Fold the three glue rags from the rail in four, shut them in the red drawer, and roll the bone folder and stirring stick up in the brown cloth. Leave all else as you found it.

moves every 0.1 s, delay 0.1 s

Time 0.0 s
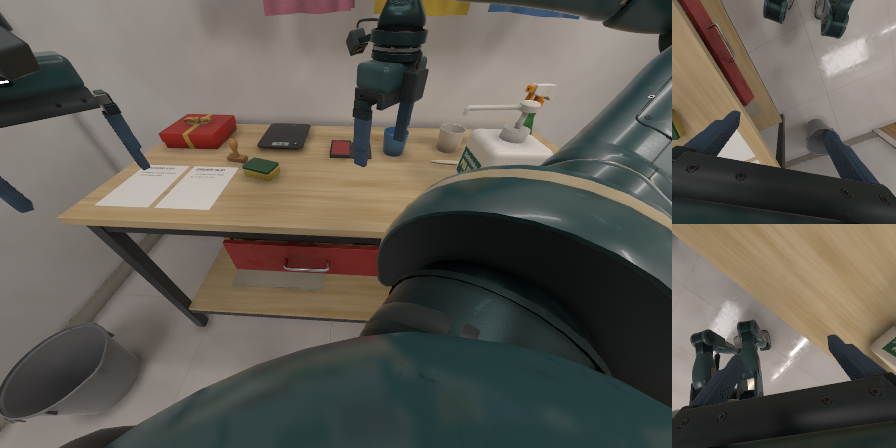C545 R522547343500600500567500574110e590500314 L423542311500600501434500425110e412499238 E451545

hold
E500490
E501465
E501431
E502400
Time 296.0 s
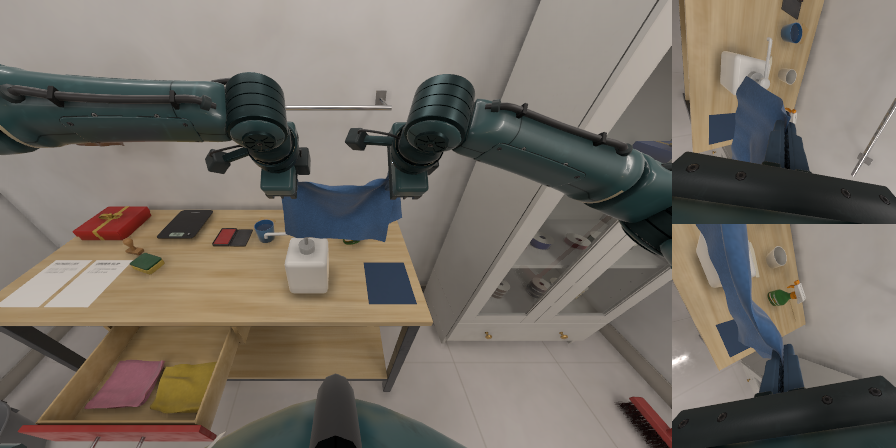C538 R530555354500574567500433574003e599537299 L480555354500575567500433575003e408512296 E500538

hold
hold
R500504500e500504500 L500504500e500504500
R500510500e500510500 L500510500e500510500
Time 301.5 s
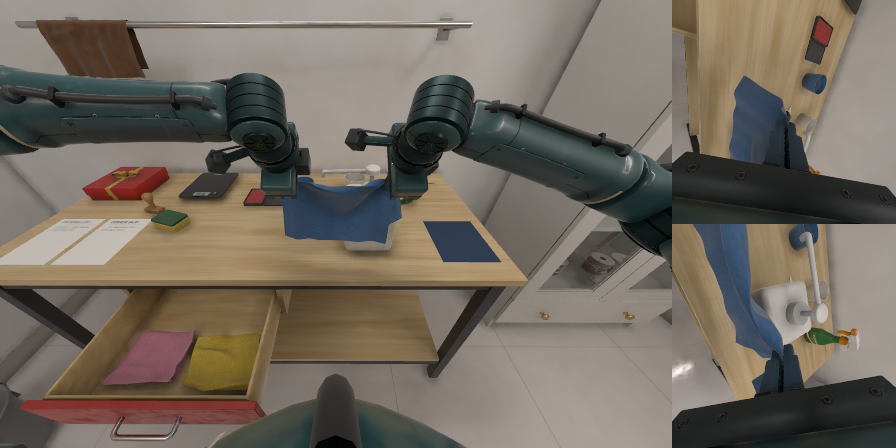C538 R530556354500574567500433574003e599537299 L480555354500575567500433575003e408512296 E500538

B500541500
B500542500
B500542500
B500542500
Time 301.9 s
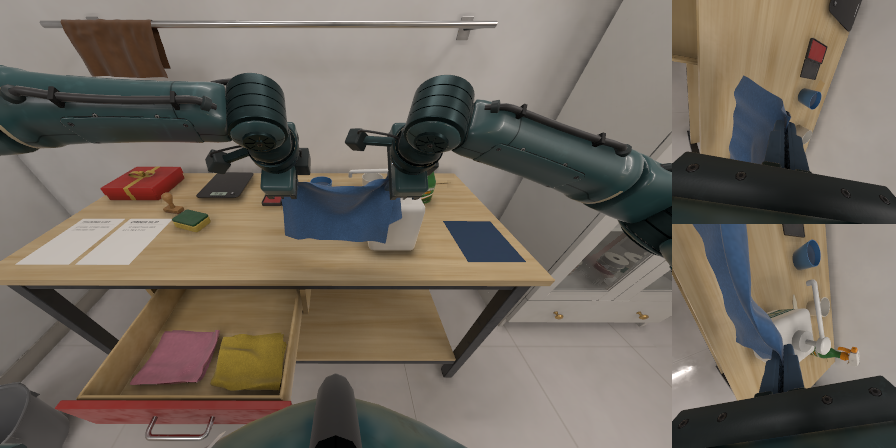C538 R530556354500574567500433574003e599537300 L480555354500575567500433575003e408512296 E500538

B500541500
B501540500
B501540500
B500539500
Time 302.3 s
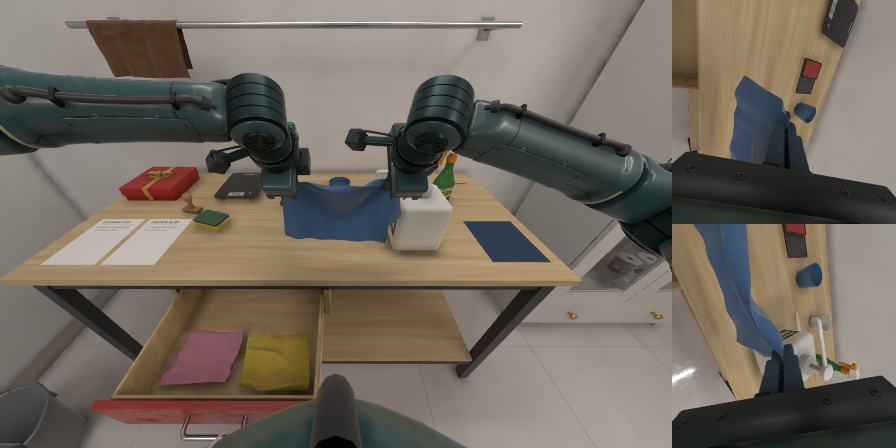C538 R530556354500574567500433574003e599537300 L480555354500575567500433575003e408512296 E500538

B500538500
B500537500
B500536500
B500534500
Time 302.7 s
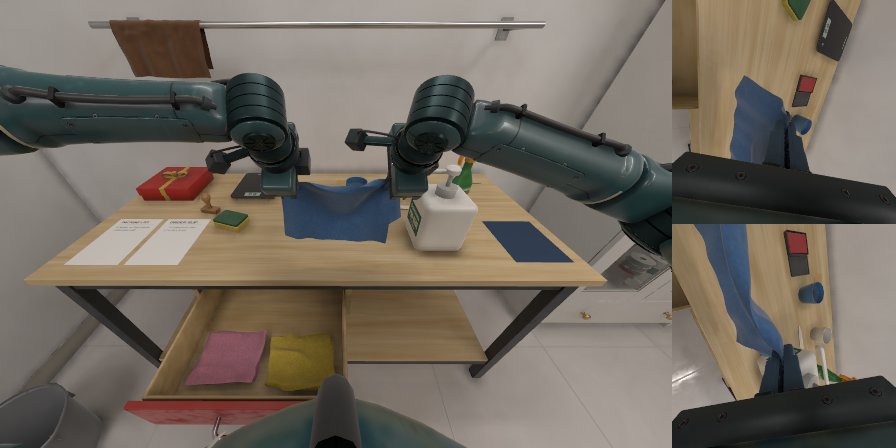C538 R530556354500574567500433574003e599537299 L480555354500575567500433575003e408512296 E500538

B500532500
B500530500
B500528500
B500526501
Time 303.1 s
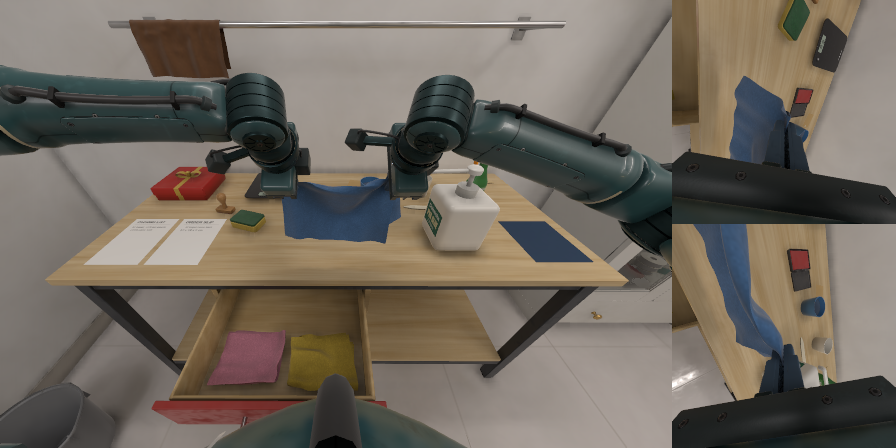C538 R530556354500574567500433574003e599537300 L480555354500575567500433575003e408512296 E500538

B500524501
B500522500
B501520500
B501517500
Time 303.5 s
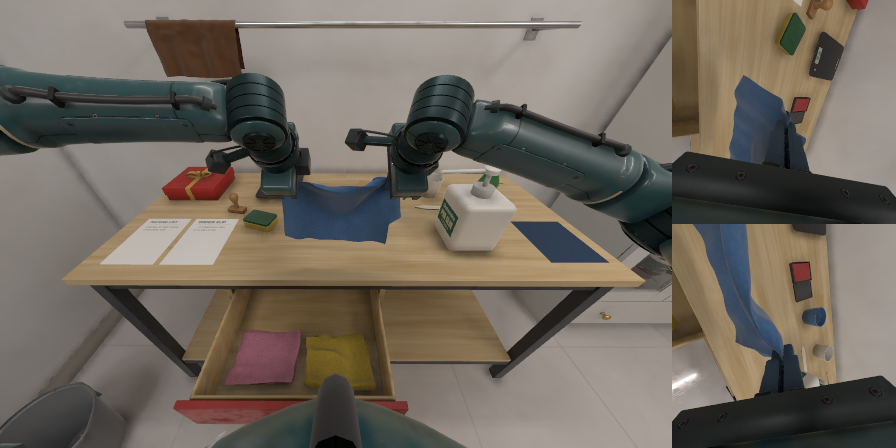C538 R530556354500574567500433574003e599537300 L480555354500575567500433575003e408512296 E500538

B500514500
B500511500
B500508500
B500506500
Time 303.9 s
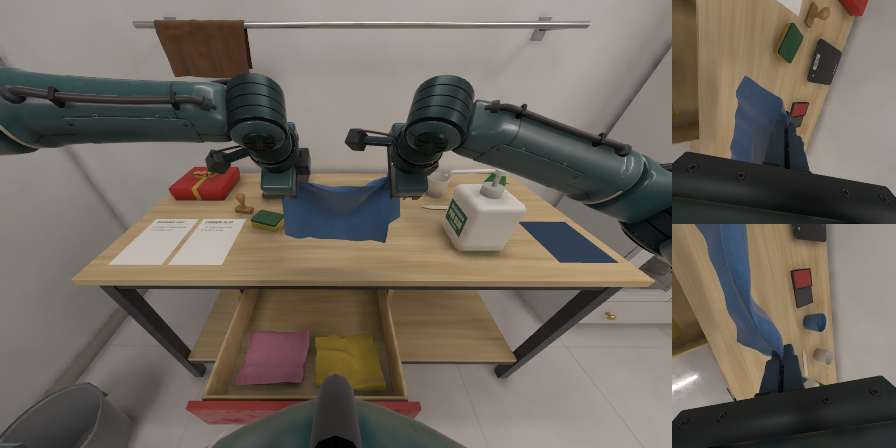C538 R530556354500574567500433574003e599537300 L480555354500575567500433575003e408512296 E500538

hold
hold
hold
hold
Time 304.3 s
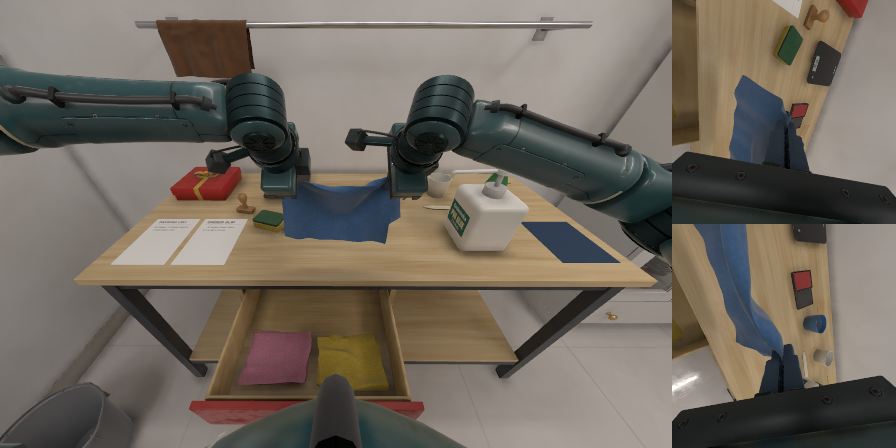C538 R530556354500574567500433574003e599537300 L480555354500575567500433575003e408512296 E500538

hold
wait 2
R501500501 L501500501
R504500507 L504501507
R509501515 L508502515
